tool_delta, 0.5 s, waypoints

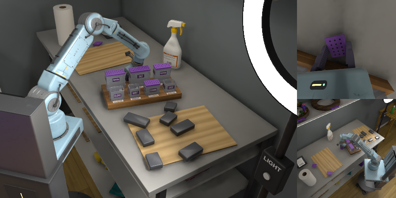R -64 913 1485, -26 94 22, 63 -1 78, 46. Base. Camera 936, 2 59 81, 100 -3 0

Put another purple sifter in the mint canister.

R500499500500500500490 B500500500
